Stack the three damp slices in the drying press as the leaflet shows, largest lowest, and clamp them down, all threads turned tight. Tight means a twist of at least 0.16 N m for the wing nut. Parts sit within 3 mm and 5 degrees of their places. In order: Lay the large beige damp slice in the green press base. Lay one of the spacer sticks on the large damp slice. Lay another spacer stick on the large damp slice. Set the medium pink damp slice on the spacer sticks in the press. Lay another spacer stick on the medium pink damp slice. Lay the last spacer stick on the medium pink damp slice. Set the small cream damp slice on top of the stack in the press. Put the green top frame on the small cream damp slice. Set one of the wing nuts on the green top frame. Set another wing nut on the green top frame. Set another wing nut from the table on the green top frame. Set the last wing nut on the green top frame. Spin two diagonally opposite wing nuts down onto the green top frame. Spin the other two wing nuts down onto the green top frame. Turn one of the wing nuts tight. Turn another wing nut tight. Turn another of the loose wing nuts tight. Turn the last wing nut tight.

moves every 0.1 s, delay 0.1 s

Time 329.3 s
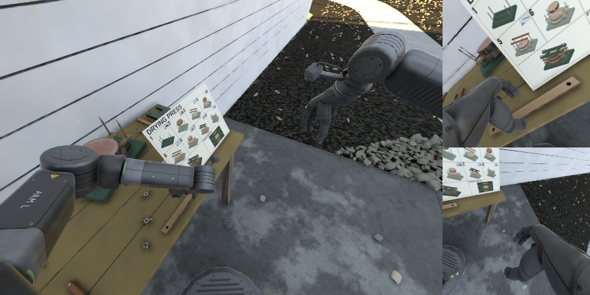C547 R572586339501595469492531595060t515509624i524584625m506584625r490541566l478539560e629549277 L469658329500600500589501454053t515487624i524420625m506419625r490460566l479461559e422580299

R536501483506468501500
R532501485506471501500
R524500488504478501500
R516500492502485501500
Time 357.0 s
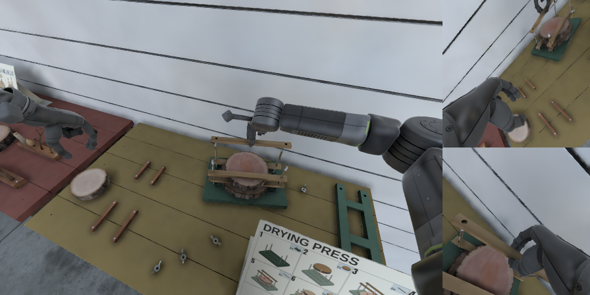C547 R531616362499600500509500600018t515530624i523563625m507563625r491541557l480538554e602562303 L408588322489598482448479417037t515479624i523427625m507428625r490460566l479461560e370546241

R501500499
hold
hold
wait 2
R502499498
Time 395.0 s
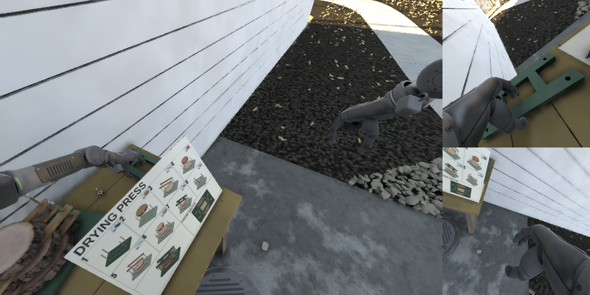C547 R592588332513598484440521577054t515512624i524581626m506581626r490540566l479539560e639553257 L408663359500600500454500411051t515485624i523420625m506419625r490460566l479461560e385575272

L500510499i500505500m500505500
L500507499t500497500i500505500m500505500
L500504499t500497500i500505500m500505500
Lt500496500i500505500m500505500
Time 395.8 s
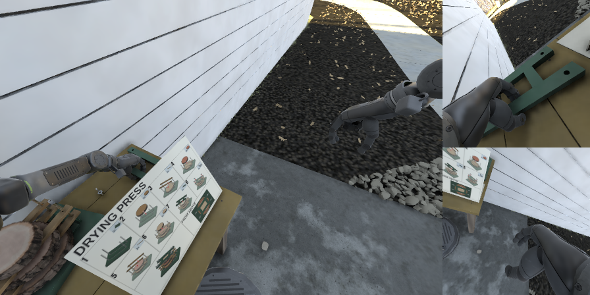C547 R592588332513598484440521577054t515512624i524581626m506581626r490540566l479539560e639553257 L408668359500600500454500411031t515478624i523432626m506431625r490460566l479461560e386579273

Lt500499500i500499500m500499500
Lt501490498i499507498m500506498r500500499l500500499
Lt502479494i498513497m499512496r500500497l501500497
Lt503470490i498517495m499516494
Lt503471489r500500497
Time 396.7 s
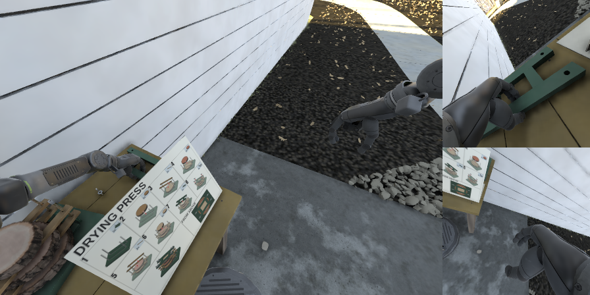C547 R592588332513598484440521577054t515512624i524581626m506581626r490540566l479539560e639553257 L408668358500600500454500411024t515474624i523435626m507435625r490460561l480461555e386579273

L496471492500494500500
L494464487501490500500t503471489r500499497l500499498
L492462481501485500500
L491463476501482499500
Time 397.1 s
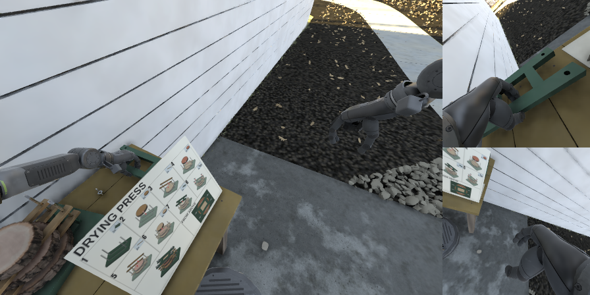C547 R592588332513598484440521577054t515512624i524581626m506581626r490540566l479539560e639553256 L406657355499600500463500407024t515473624i523434626m507434626r491460558l479460552e381570269

L490464475501480498500i498517494r499499499l500499499
L489465475501479499500
L488465475501479499500
L488465475501479500500r500499499l500499499
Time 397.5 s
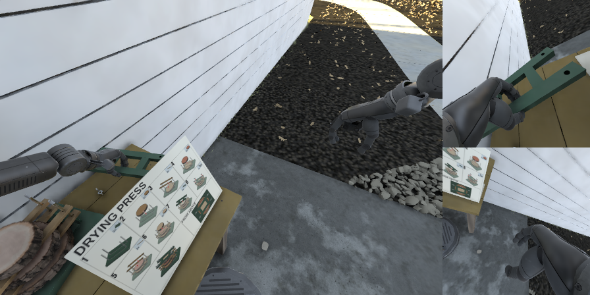C547 R592588332513598484440521577054t515512624i524581626m506581626r490540566l479539560e639553257 L402643345500600501490501401024t515473624i523434626m507434626r490459557l479459551e374560257

L488465475501480500500
L488465476501479500500
L488465475501479500500
L489466475501480500500
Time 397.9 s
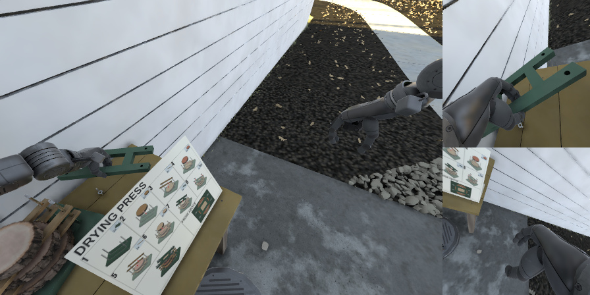C547 R592588332513598484440521577054t515512624i524581626m506581626r490540566l479539560e639553257 L397630336499600503519503402024t515473624i523434626m507434626r490458556l478458551e369557244

L489466475501480500500
L489466476501480500500
L489466475501480500500
L489466475500480500500
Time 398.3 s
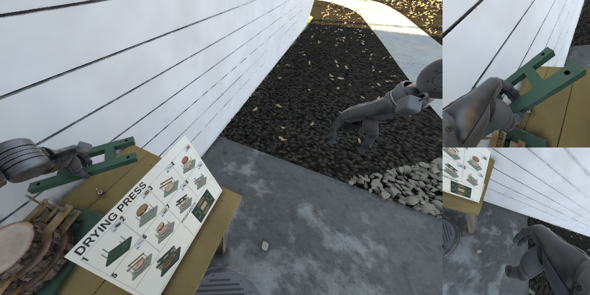C547 R592588332513598484440521577054t515512624i524581626m506581626r490540566l479539560e639553257 L393617326498600504545505411024t515473624i523434626m507434626r490458556l478458551e368555234

L489466476500480501500
R500499500 L489467476500479501500
L489470477500479500500
L490479480500480500500
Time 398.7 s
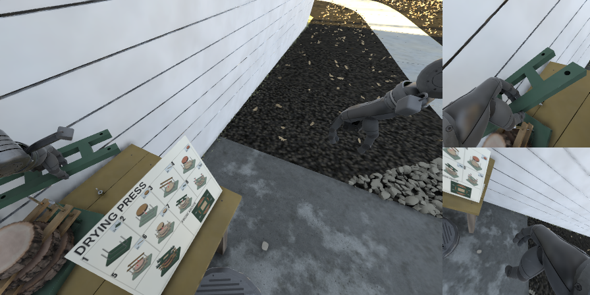C547 R592588332513598484440521577054t515512624i524581626m506581626r490540566l479539560e639553257 L388604316496600504568506427024t515473624i523434626m507434626r490458556l478458551e367554227

L493492484500480501500
L496507490500481501500
L498519495500482501500m498516492r500499500
L499523498500486501500
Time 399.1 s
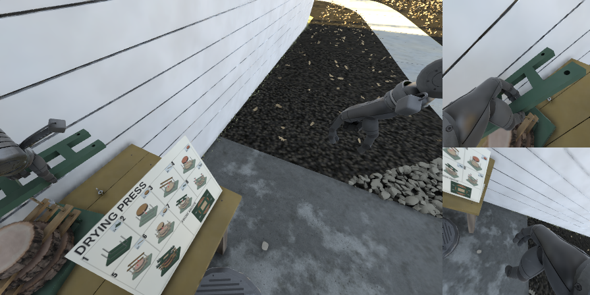C547 R592588332513598484440521577054t515512624i524581626m506581626r490540566l479539560e639553257 L386602310495600504585506448024t515473624i523434626m507434626r490458556l478458551e367553228

L500518500500490501500
L501511500500494500500
L500504500
hold
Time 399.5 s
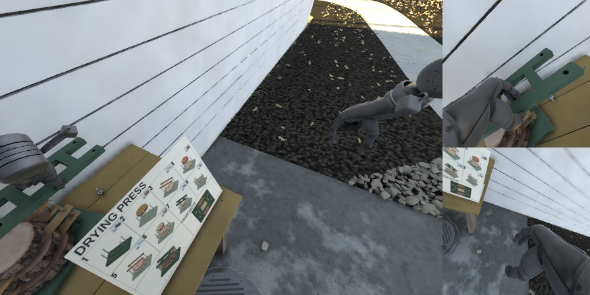C547 R592588332513598484440521577054t515512624i524581626m506581626r490540566l479539560e639553257 L386609310494600503591507460024t515473624i523434626m505435625r490457556l478458551e368554232

L501498500501500501500
hold
hold
L500499500
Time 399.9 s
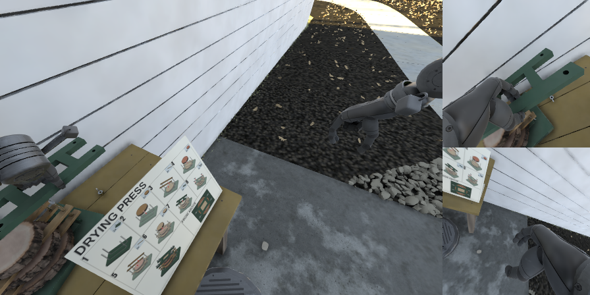C547 R592588332513598484440521577054t515512624i524581626m506581626r490540566l479539560e639553257 L386609310493600504591507460024t515473624i523434626m505435625r490457556l478458551e368554233

hold
Lt502471489m500516493 B498501505
B491504519
B482507537
B476510551
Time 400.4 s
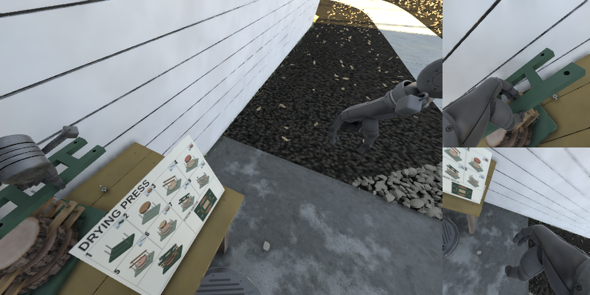C547 R592588332513598483440521577054t515512624i524581626m506581626r490540566l479539560e639553254 L385610310493600503591507460024t515473624i523435626m506434625r490457556l478458551e367554234

B474510555
R498497496500500500500 B477509549
R501500501 B484507534
hold
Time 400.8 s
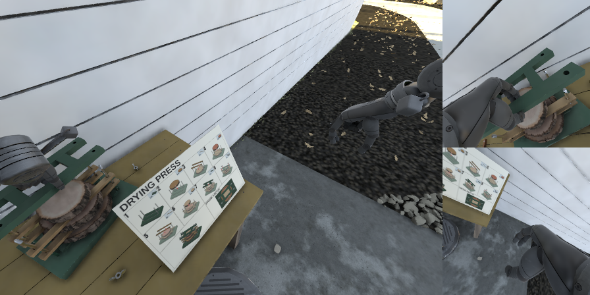C547 R592587332513598484440521577054t515512624i524581626m506581626r490540566l479539560e641553258 L386609310494600504591507460024t515473624i523434626m505434625r490457556l478458551e369554237

hold
hold
hold
hold
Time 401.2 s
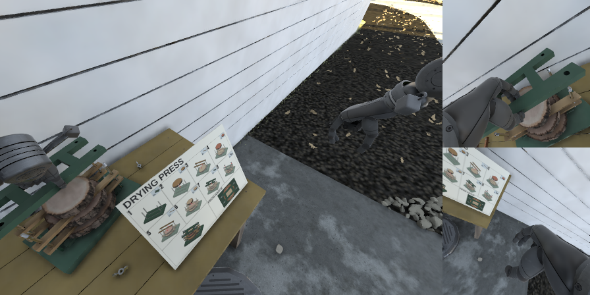C547 R592589332513598483440521577054t515512624i524581626m506581626r490540566l479539560e639553256 L386610310493600503591507460024t515473624i523435626m506434625r490457556l478458551e367554233

hold
hold
hold
hold
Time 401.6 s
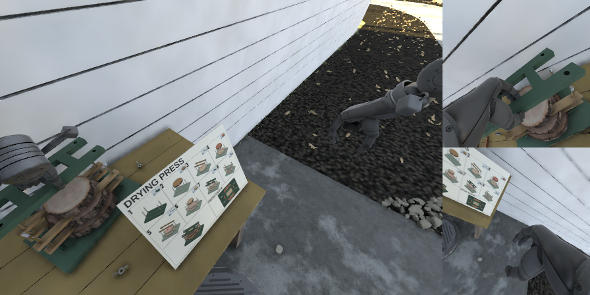C547 R592588332513598484440521577054t515512624i524581626m506581626r490540566l479539560e640553258 L386609310494600504591507460024t515473624i523434626m505434625r490457556l478458551e368554233

L501499501
L501502500
L501505499t502471490
L501507499
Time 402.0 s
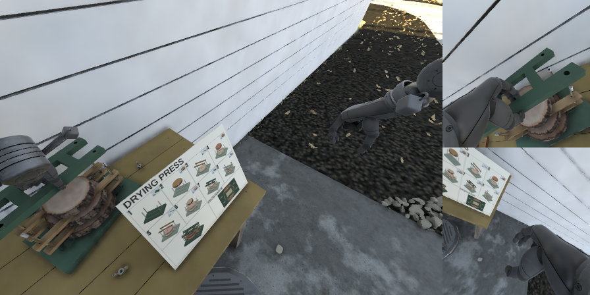C547 R592588332513598484440521577054t515512624i524581626m506581626r490540566l479539560e639553257 L386610310493600503591507460024t515473624i523435626m506434625r490457556l478458551e368554233

L501507499500499500500
L502507499
L502506500
L501504500500500501500
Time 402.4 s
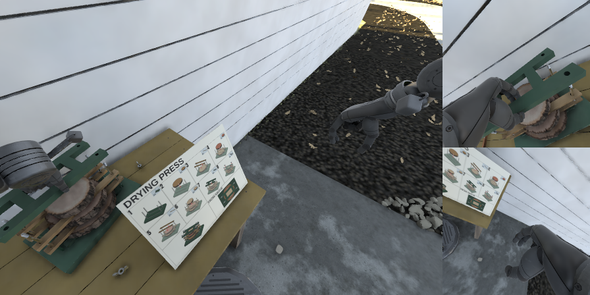C547 R592588332513598484440521577054t515512624i524581626m506581626r490540566l479539560e639553257 L386614310494600503592507461024t515474624i523435626m505434625r490457556l478458551e368555234

hold
hold
hold
L500501499500499499500
L500505499499498497500
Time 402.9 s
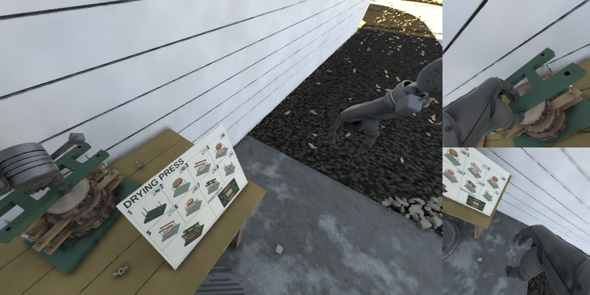C547 R592588332513598484440521577054t515512624i524581626m506581626r490540566l479539560e639553257 L386615310493600503592507461024t515474624i523435626m505434625r490457556l478458551e368555234

L500507499
L500506499
L500503500
hold
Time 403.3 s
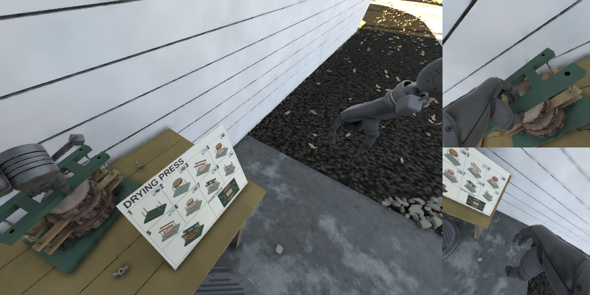C547 R592588332513598484440521577054t515512624i524581626m506581626r490540566l479539560e639553257 L386618309496600502593504462024t514474624i523435626m505434625r490457556l478458551e368555234

hold
hold
L501500499
L501502499
L501503499
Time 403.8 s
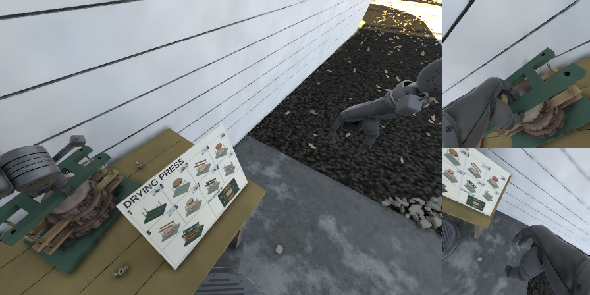C547 R592588332513598484440521577054t515512624i524581626m506581626r490540566l479539560e639553257 L386618309496600502593504462024t514474624i523435626m505434625r490457556l478458551e368556235

L501502500500500501500
L500502500
L500502500
L500503500
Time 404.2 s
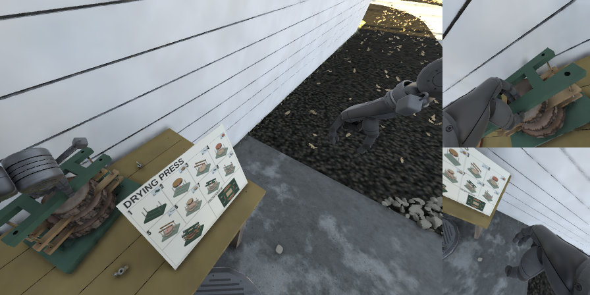C547 R592588332513598484440521577054t515512624i524581626m506581626r490540566l479539560e639553257 L386620309496600502592505462024t515474624i523435626m506434625r490457556l478458551e368556235

L500504500
hold
hold
hold
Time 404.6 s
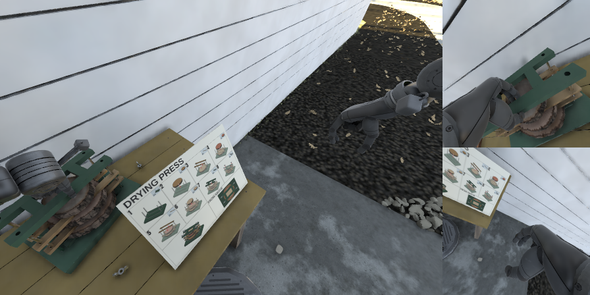C547 R592588332513598484440521577054t515512624i524581626m506581626r490540566l479539560e639553257 L386622309496600502592505462024t514474624i523435626m506434625r490457556l478458551e368556236

L501504499
L501510499
L500515499
L500515499
L500511499
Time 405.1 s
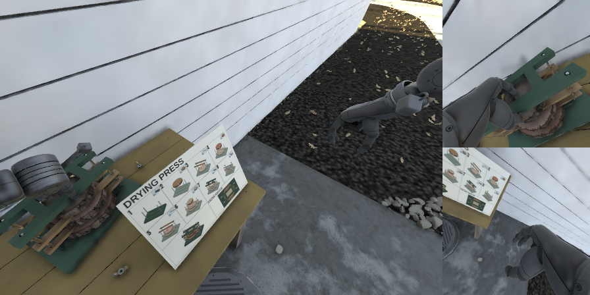C547 R592588332513598484440521577054t515512624i524581626m506581626r490540566l479539560e639553257 L386625309495600502592505462024t514474624i523435626m506434625r490457556l478458551e368557236

L500506499
hold
hold
hold
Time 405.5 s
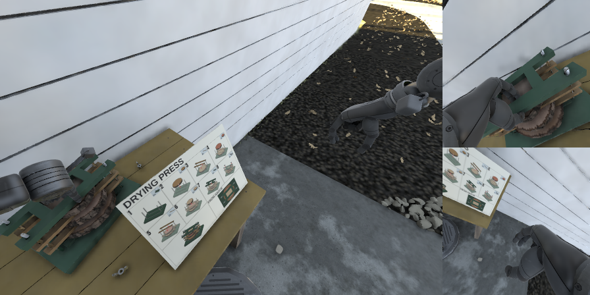C547 R592588332513598484440521577054t515512624i524581626m506581626r490540566l479539560e639553257 L386629309495600502592505462024t515474624i523435626m506434625r490457556l478458551e368558237

L500499499500500500500t501478493i499513496m500512495
Lt500492499i500504499m500504499
Lt500501500i500499500m500499500
Lt500501500i499499500m500499500
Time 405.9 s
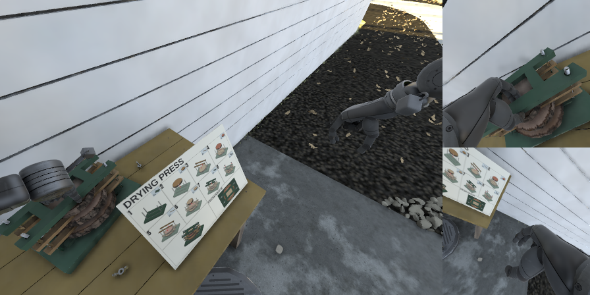C547 R592588332513598484440521577054t515512624i524581626m506581626r490540566l479539560e639553257 L386629309496600502592505462025t515474624i524435626m506434626r490457556l478458551e368558237

Lt500501500i499498500m500498500
Lt500502500i500498500m500498500
Lt500505500i500494500m500495500r500501501l500501501
Lt500508500i500491500m500491500r500500503l501503503
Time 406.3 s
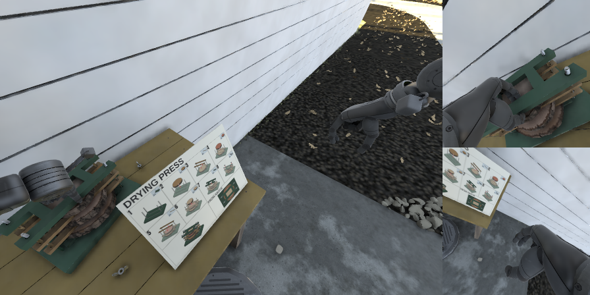C547 R592588332513598484440521577054t515512624i524581626m506581626r490540566l479539560e639553257 L386629309496600502592505462031t515477624i523431626m506431626r490457556l478458551e368558237

Lt500506500r500501504l500501504
Li501496499m500496499r500502507l500501503
Ll500500505
Lr500501505
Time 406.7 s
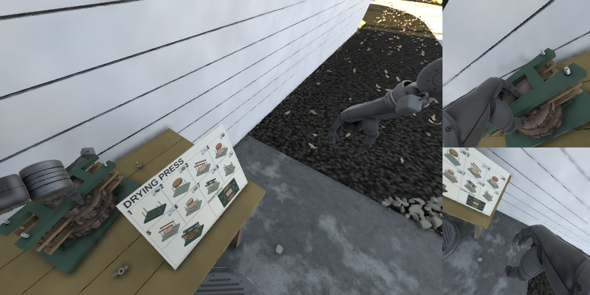C547 R592588332513598484440521577054t515512624i524581626m506581626r490540566l479539560e639553257 L386629309496600502592505462045t515483624i523423625m506423625r490459562l478460555e368558237

Ll501500504
L500495500l500500502
L500489500
L500478500
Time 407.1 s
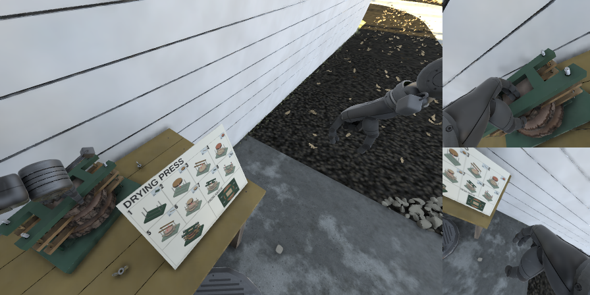C547 R592588332513598484440521577054t515512624i524581626m506581626r490540566l479539560e639553257 L386628309496600502592505462045t515484624i524423625m506423625r490460566l479461559e368557237

L500468500
L500467500
L500473500
L500485500
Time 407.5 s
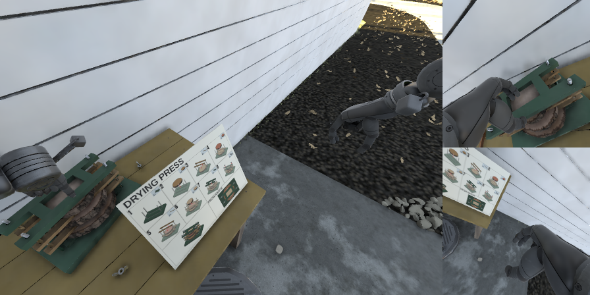C547 R592588332513598484440521577054t515512624i524581626m506581626r490540566l479539560e639553257 L386617309496600502592505462045t515484624i524423625m506423625r490460566l478461559e368556235

L500494500
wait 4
L499500500
hold
L500500501
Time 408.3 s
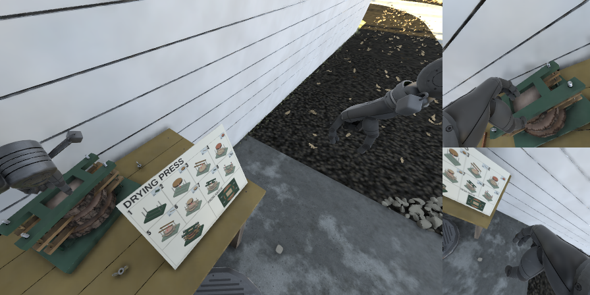C547 R592588332513598484440521577054t515512624i524581626m506581626r490540566l479539560e639553257 L386614309496600502592505462045t515484624i524423625m506423625r490460566l478461559e368555234

hold
L500500500
hold
L501500498500503500500t500502500i500498500m500498500
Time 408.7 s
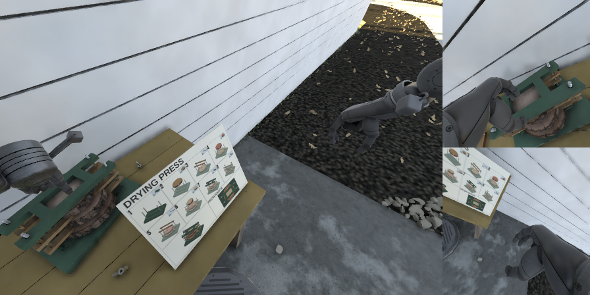C547 R592588332513598484440521577054t515512624i524581626m506581626r490540566l479539560e639553257 L386614310496600502592505462045t515484624i524423625m506423625r490460566l478461559e368555234

L503501497500507500500
L506502493500513500500
L509504489500520500500
L512506485500527500500
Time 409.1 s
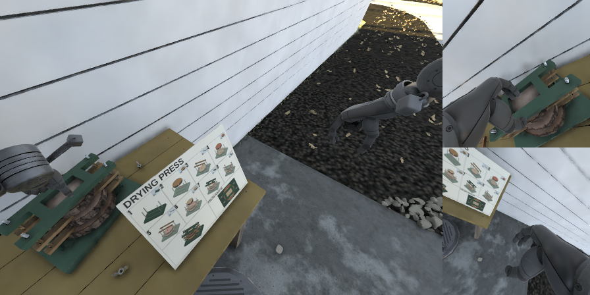C547 R592588332513598484440521577054t515512624i524581626m506581626r490540566l479539560e639553257 L387615308496600502589505454049t515485624i524421625m506422625r490460566l478461559e367555231

L514507483500532499500
L515507482500535499500e503495455
L515508482500535500500
L516508483500535500500
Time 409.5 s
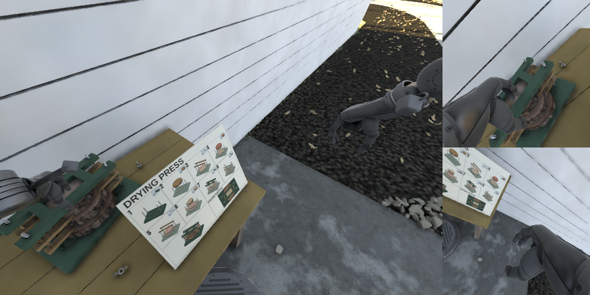C547 R592588332513598484440521577054t515512624i524581626m506581626r490540566l479539560e639553257 L393618302497600503562504422049t515485624i524421625m506421625r490460566l478461559e368552216

L516508483499535499500
L515508483499535499500
L515508483500535499500
L515508483500535500500
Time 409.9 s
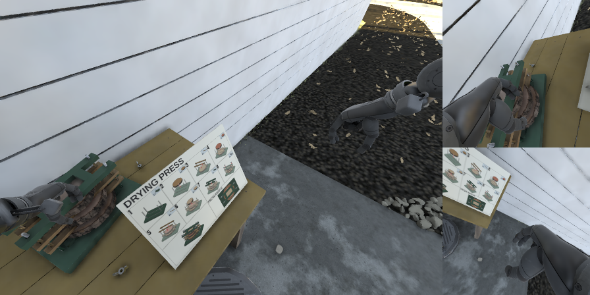C547 R592588332513598484440521577054t515512624i524581626m506581626r490540566l479539560e639553257 L399622295499600503519503402049t515485624i524421625m506421625r490460566l478461559e371549203

L515507483500535500500e504480494
L513507485500533500500e502478504
L512506487500529500500e500476510
L511507488500527500500e499484512
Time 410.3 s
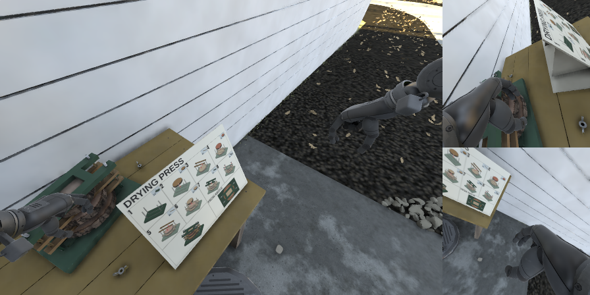C547 R592588332513598484440521577054t515512624i524581626m506581626r490540566l479539560e639553258 L405625288501600502473503404049t515485624i524421625m506421625r490460566l478461559e373541200

L512507488500528501500e498497506
L513508487500531500500
L514509486499533500500
L514511486499534500500
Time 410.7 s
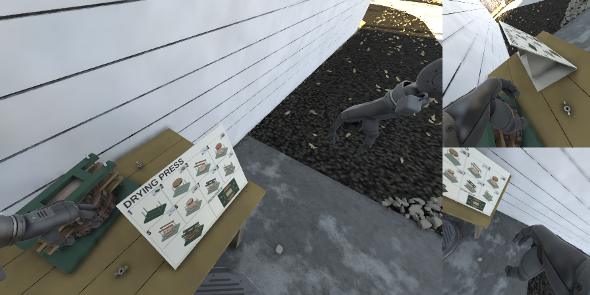C547 R592588332513598484440521577054t515512624i524581626m506581626r490540566l479539560e639553257 L410628283501600502438502421049t515485624i524421625m506421625r490460566l478461559e372538203

L513514487500535500500
L511517489500536500500
L510519490500536501500
L509521490500535501500
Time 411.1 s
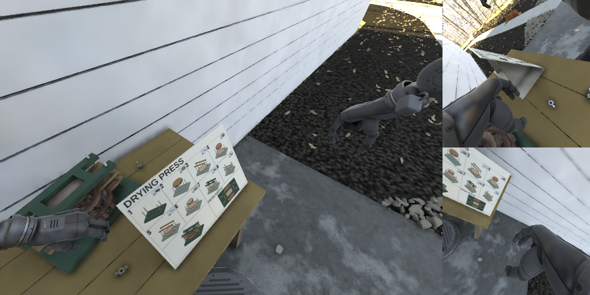C547 R592588332513598484440521577054t515512624i524581626m506581626r490540566l479539560e639553258 L415633278502600501409502459049t515485624i524421625m506421625r490460566l478461559e370545209

L509521490500535501500
L509521490500536501500
L509520491500536501500
L509521491500535501500
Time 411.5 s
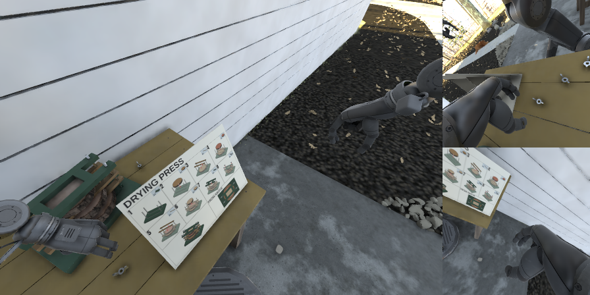C547 R592588332513598484440521577054t515512624i524581626m506581626r490540566l479539560e639553257 L419642274501600500400501506049t515485624i524421625m506421625r490460566l478461559e368552220

L509521490500535500500
L510520490500535500500
L509520491500533501500
L508520492500529501500
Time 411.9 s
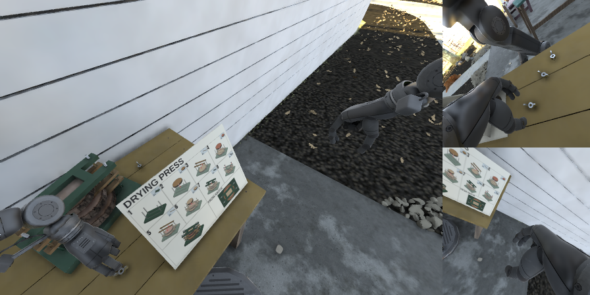C547 R592588332513598484440521577054t515512624i524581626m506581626r490540566l479539560e639553257 L423650269501600500415501553049t515485624i524421625m506421625r490460566l478461559e368560233

L506518493500522501500
L504514495500515500500
L502509497500508500500
L500504499e502501507
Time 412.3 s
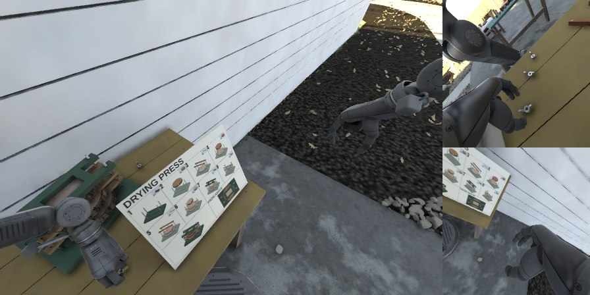C547 R592588332513598484440521577054t515512624i524581626m506581626r490540566l479539560e639553257 L425657267500600500436500577049t515485624i524421625m506421625r490460566l478461559e370567241

hold
hold
hold
L500507500t500496500i500502500m500502500
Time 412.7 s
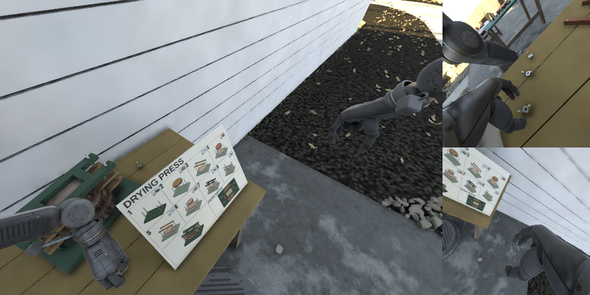C547 R592588332513598484440521577054t515512624i524581626m506581626r490540566l479539560e639553257 L425658267500600500438500579049t515485624i524421625m506421625r490460566l478461559e370567243

L500515500t500494500i500505500m500505500
L500519500
L500517500t500495500i500504500m500505500
L500513500t500496500i500504500m500505500
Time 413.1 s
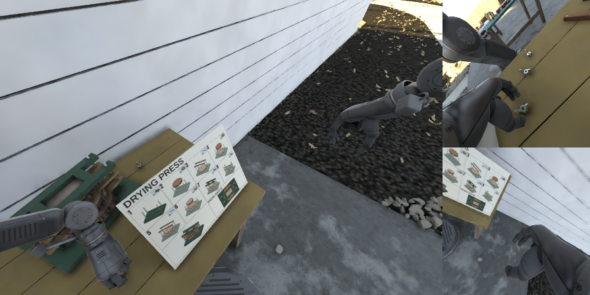C547 R592588332513598484440521577054t515512624i524581626m506581626r490540566l479539560e639553257 L425663267500600500438500579040t515481624i524425625m506425625r490460566l478461559e371569245

L500510500t500496500i500504500
L500507500t500496500i500504500m500504500
L499504500t500496500i500504500m500504500
Lt500496500i500504500m501504500
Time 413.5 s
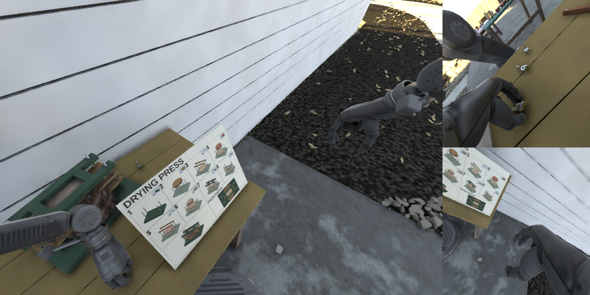C547 R592588332513598484440521577054t515512624i524581626m506581626r490540566l479539560e639553257 L425668267500600500438500579031t515476624i524430625m506431625r490460566l478461559e372572246

L500500500t500495500i500504500m501505500
Lt500495500i500504500m500505500
Lt500495500i500504500m500505500
Lt500494499i500504500m500505500
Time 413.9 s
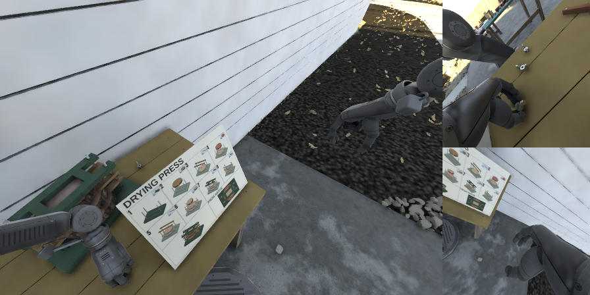C547 R592588332513598484440521577054t515512624i524581626m506581626r490540566l479539560e639553257 L425668267500600500438500578023t515473625i524434625m507435625r490460566l478461559e372572246

L500501499t500494499i500504500m500505500
Lt500494500i500504500m500505500
Lt500501500i500504500m499500500
Li500504501m500499500
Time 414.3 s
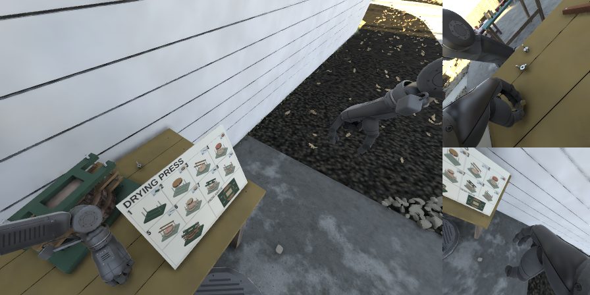C547 R592588332513598484440521577054t515512624i524581626m506581626r490540566l479539560e639553257 L425668267500600500438500579013t515469625i524440625m506441626r490460566l478461559e372572246

Lt500500499i500504500
Lt501493499i499500499m500503499
Lt501487497i499502498m500506498r500500498l501500498
Lt502482495i498504498m499508497r500500497e500506494
